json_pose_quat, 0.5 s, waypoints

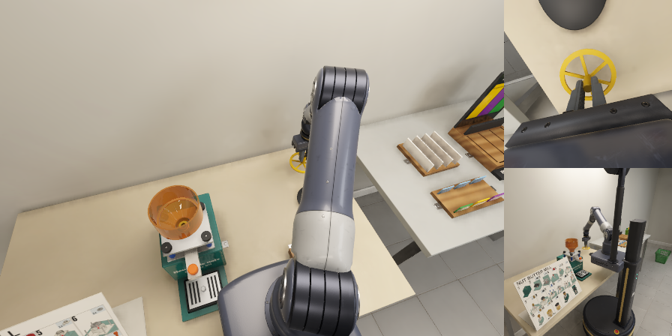R 558 -257 86, 0 -1 -100, 0 100 -1, 15. Base. Head -17 53. Camera 13 130 850, 58 -18 -80, -30 -96 0
{"arm": {"position": [0.558, -0.257, 0.086], "rotation": [0.002, 0.000, 1.000, -0.003], "gripper": 0.015}, "base": [0.000, 0.000, 0.000], "head": [-0.301, 0.919]}

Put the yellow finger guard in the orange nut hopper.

{"arm": {"position": [0.494, -0.117, 0.213], "rotation": [0.000, 0.000, 1.000, -0.001], "gripper": 0.011}}
